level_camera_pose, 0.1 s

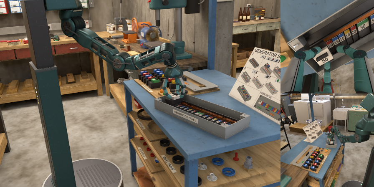R 155 497 1337, 7 99 -14, -39 -11 -92, 51, tips 0 -30 156, 34 19 152, -28 16 154. Base. Camera 576, -2 34 94, 100 6 0
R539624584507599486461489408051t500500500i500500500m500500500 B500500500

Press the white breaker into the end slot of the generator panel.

R539625584506599484461488409036t500497496m506497497
